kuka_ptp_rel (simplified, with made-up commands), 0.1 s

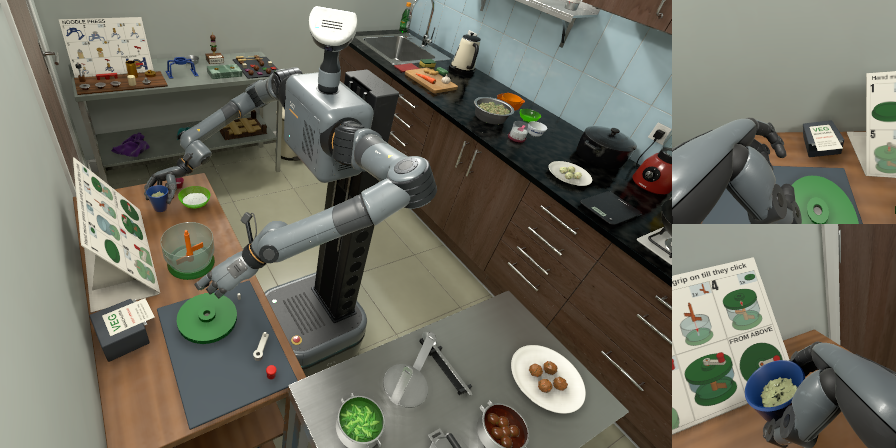R joints -7 61 -18 101 -152 17 -86, 539 -290 871, 46 60 -65, 79 -61 -1, 53, tips 16 11 123, 27 81 124, 6 79 124, -13 41 58. L joints 99 106 -123 116 -109 18 -106, 517 302 1026, 18 -45 -88, -93 -36 0, 21, tips 17 -20 107, 26 -72 109, 6 -44 75, -13 -40 66. Torso joints 733. Base. Camera 697 1022 1892, -45 -60 -66, -86 50 12

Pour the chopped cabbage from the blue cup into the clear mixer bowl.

R: PTP_REL {A1 1.20, A2 3.47, A3 -1.17, A4 2.27, A5 4.84, A6 1.36, A7 -1.01}
R: GRIP(38.1)
L: PTP_REL {A1 0.01, A2 -0.05, A3 -0.01, A4 -0.08, A5 0.14, A6 -0.01, A7 -0.11}
